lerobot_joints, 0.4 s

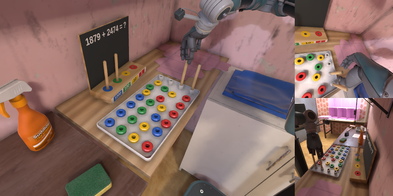R joints 94 51 -94 130 -114 101 -64, 441 -146 158, -12 9 -99, 76 -63 -15, 31, tips 15 24 124, 24 69 126, 7 70 125, -10 40 66, -22 39 60. Torso joints 690. Camera 170 425 457, 48 -59 -65, -74 -67 6
{"j1.pos": 94.3, "j2.pos": 50.8, "j3.pos": -94.3, "j4.pos": 129.5, "j5.pos": -113.6, "j6.pos": 101.1, "j7.pos": -64.1, "grip.pos": 33, "thumb_x.pos": 15.3, "thumb_y.pos": 23.5, "thumb_z.pos": 124.4, "index_x.pos": 23.8, "index_y.pos": 69.5, "index_z.pos": 125.7, "middle_x.pos": 6.5, "middle_y.pos": 70.1, "middle_z.pos": 125.4, "ring_x.pos": -9.8, "ring_y.pos": 40.1, "ring_z.pos": 66.2, "little_x.pos": -21.7, "little_y.pos": 38.8, "little_z.pos": 59.8, "t1.pos": 689.8}

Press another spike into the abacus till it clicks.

{"j1.pos": 87.8, "j2.pos": 50.2, "j3.pos": -98.7, "j4.pos": 128.6, "j5.pos": -122.4, "j6.pos": 96.9, "j7.pos": -61.7, "grip.pos": 32, "thumb_x.pos": 15.1, "thumb_y.pos": 23.6, "thumb_z.pos": 124.3, "index_x.pos": 23.7, "index_y.pos": 69.5, "index_z.pos": 125.7, "middle_x.pos": 6.5, "middle_y.pos": 69.3, "middle_z.pos": 125.3, "ring_x.pos": -9.9, "ring_y.pos": 40.2, "ring_z.pos": 65.4, "little_x.pos": -21.5, "little_y.pos": 38.7, "little_z.pos": 59.8, "t1.pos": 689.8}
